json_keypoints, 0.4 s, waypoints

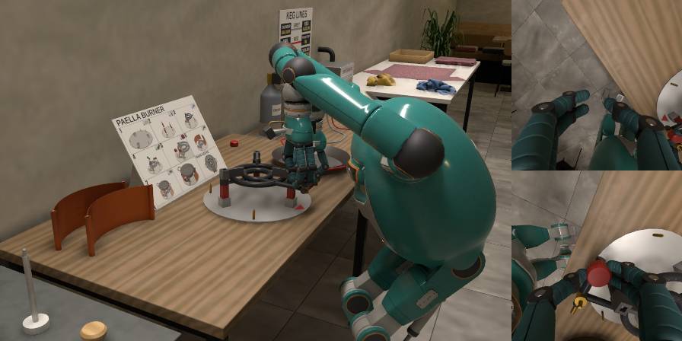R 311 48 123, 4 -1 -100, 100 -3 4, 27, tips 0 -21 145, 12 22 146, -12 23 147. L 380 355 239, -2 4 -100, 36 -93 -4, 20, tips 0 19 146, 12 -18 147, -12 -19 146. Base. Camera 516 1416 650, -4 -94 -34, -100 4 1
{"right": {"points": [306.7, 49.6, 243.0, 288.2, 48.7, 122.2, 334.8, 47.5, 124.1], "thumb": [0.0, -21.0, 145.0], "index": [11.5, 22.1, 146.1], "middle": [-11.5, 23.4, 146.7]}, "left": {"points": [382.4, 350.9, 358.6, 387.5, 336.3, 237.9, 373.0, 374.0, 239.5], "thumb": [0.0, 19.2, 145.5], "index": [11.5, -18.2, 146.6], "middle": [-11.5, -18.6, 146.3]}, "base": [0.0, 0.0, 0.000]}

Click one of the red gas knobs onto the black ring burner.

{"right": {"points": [307.4, 48.1, 251.4, 278.9, 47.5, 130.2, 345.1, 45.9, 132.8], "thumb": [0.0, -33.2, 145.3], "index": [11.5, 33.2, 146.4], "middle": [-11.5, 33.6, 146.9]}, "left": {"points": [382.3, 350.8, 358.4, 387.4, 336.2, 237.7, 372.9, 373.9, 239.3], "thumb": [0.0, 19.0, 145.0], "index": [11.5, -18.3, 146.5], "middle": [-11.5, -18.1, 146.6]}}
